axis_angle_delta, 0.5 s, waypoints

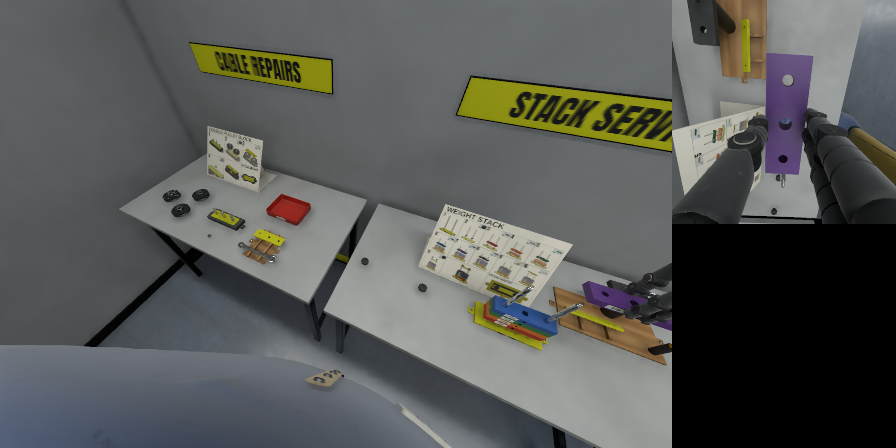R 658 -559 344, -1 0 -100, -100 0 1, 48, tips 0 -34 190, 15 37 192, -15 37 192. Base. Camera 128 22 891, 59 29 -75, 43 -90 -1

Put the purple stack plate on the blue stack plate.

position: 0.0 11.1 0.0; rotation: -0.42 0.90 0.13 0.2; gripper: 3.4; thumb: 0.0 10.2 -5.9; index: 0.0 -6.7 -2.2; middle: 0.0 -6.8 -2.3
base: 0.0 0.0 0.0
